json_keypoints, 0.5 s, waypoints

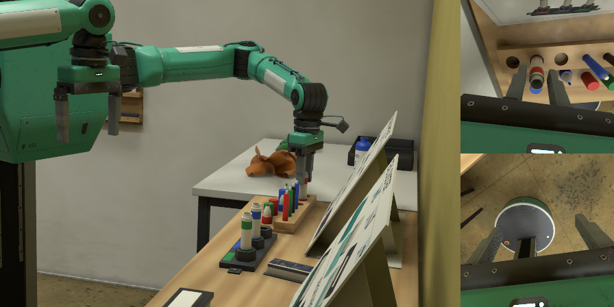R 458 -201 255, 0 0 -100, 0 -100 0, 110. L 559 432 83, 0 0 -100, 7 -100 0, 31. Base. Camera 1360 -1026 453, -57 80 -19, 81 58 4
{"right": {"points": [458.6, -200.8, 375.4, 458.4, -135.8, 255.4, 458.3, -265.8, 255.4]}, "left": {"points": [559.5, 431.8, 202.8, 560.9, 405.9, 82.9, 557.2, 457.3, 82.8]}, "base": [0.0, 0.0, 0.000]}

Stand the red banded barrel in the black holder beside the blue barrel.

{"right": {"points": [458.6, -200.9, 375.4, 458.2, -135.9, 255.5, 458.2, -265.9, 255.4]}, "left": {"points": [559.8, 431.8, 205.9, 560.4, 414.8, 85.9, 558.0, 448.3, 85.9]}}
